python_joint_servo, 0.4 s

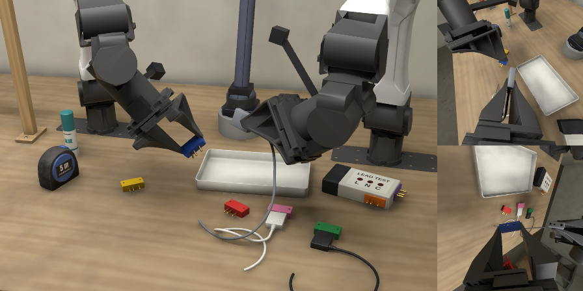R joints 33 9 104 45 55 22, 295 -17 121, -4 65 -76, -29 72 63, 39. L joints 12 7 109 64 38 65, 298 86 168, -17 -77 -61, -84 44 -33, 10. Camera 1087 266 554, -85 -25 -47, -27 96 -2
right.servo_j([0.571, 0.158, 1.811, 0.780, 0.964, 0.385])
right.gripper.move(0.039)
left.servo_j([0.213, 0.114, 1.910, 1.119, 0.655, 1.140])
left.gripper.move(0.010)

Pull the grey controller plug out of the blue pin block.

right.servo_j([0.658, 0.148, 1.856, 0.663, 1.265, 0.413])
right.gripper.move(0.034)
left.servo_j([0.213, 0.114, 1.910, 1.120, 0.655, 1.139])
left.gripper.move(0.005)
